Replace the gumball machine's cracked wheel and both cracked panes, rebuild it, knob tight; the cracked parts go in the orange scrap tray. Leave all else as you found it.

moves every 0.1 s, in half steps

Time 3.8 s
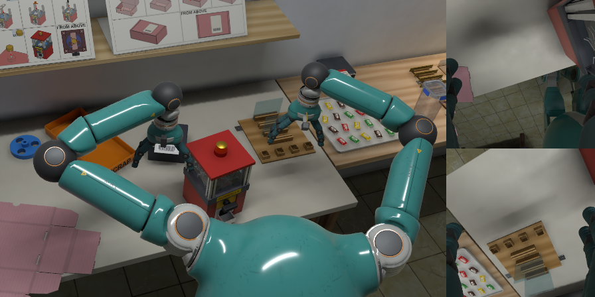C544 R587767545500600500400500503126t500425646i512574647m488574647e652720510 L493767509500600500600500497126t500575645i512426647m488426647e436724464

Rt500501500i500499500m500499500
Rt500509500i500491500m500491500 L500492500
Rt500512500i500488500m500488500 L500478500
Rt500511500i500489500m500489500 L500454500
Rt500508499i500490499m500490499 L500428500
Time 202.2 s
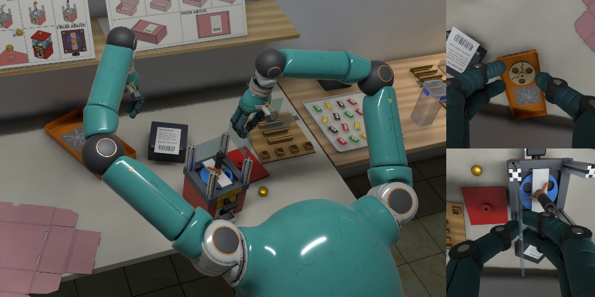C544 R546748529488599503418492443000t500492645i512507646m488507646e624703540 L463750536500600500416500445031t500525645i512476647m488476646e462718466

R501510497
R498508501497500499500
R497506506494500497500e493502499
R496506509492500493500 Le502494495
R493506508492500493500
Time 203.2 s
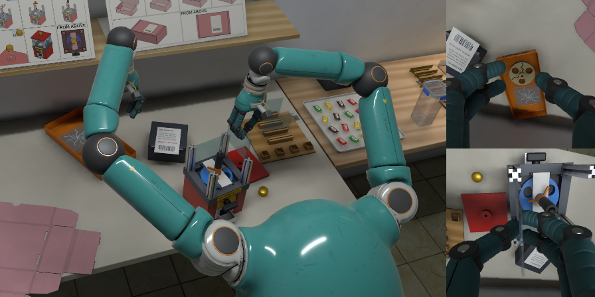C544 R544750530493600496418492444000t500492645i512507646m488507646e621704541 L463750536500600500416500445031t500525645i512476647m488476646e462717466

R500516500
R501526502
R499532503
R498530501
R500522500
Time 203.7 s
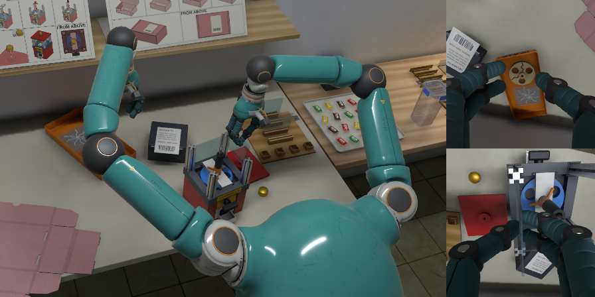C544 R544757530493600496418492444000t500492645i512507646m488507646e621708543 L463750536500600500416500445031t500525645i512476647m488476646e462717466

hold
R500502500
hold
hold
R500510500
R500522500
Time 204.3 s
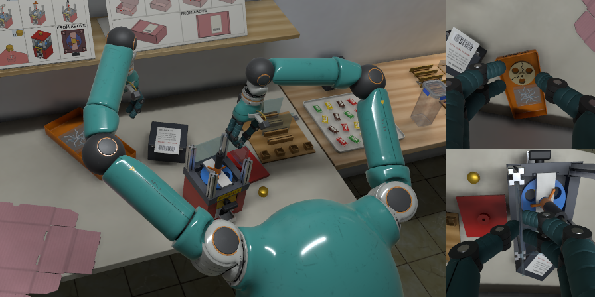C544 R544760530493600496418492444000t500492645i512507646m488507646e621709544 L463750536500600500416500445031t500525645i512476647m488476646e462717466

R500534500e500508504
R500538500
R500532500
R500524500
R500518500
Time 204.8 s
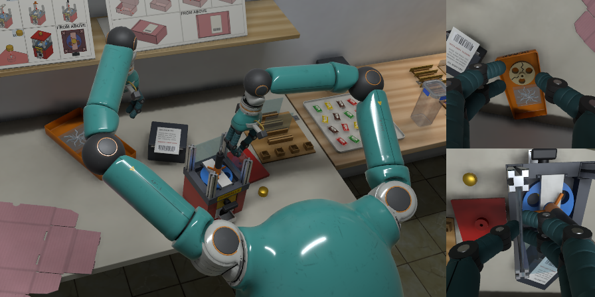C544 R544768530493600496418492444000t500492645i512507646m488507646e621712545 L463750536500600500416500445031t500525645i512476647m488476646e462717466

R500514500
R500508500
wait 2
R500502500t500508497i500494498m500494498
Rt500501500i500499500m500499500
R500504500t500498500i500501500m500501500
Rt500497500i500503500m500503500
Rt500496499i500504499m500504499
